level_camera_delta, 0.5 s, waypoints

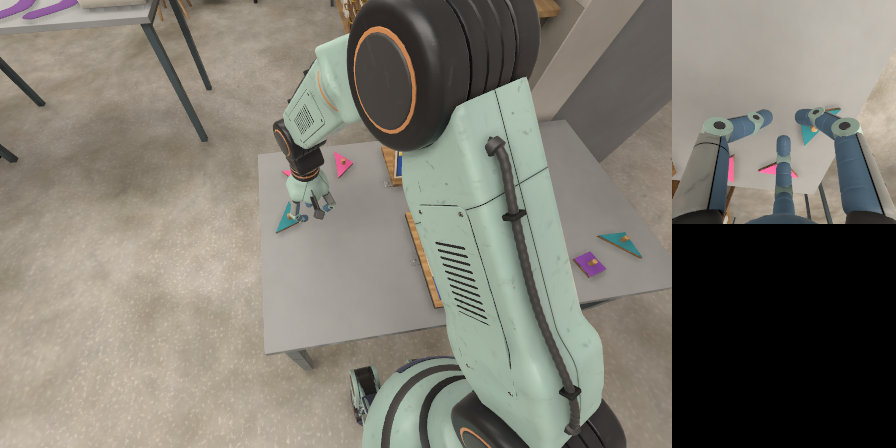R -61 636 406, 1 100 -1, -98 1 20, 31, tips 0 -24 146, 20 11 146, -20 11 146. Base. Head -8 60. Camera 722, 0 87 50, 100 0 0

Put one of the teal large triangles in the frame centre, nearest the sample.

R434522527501481501501t500500500i501500500m500500500 B500500500
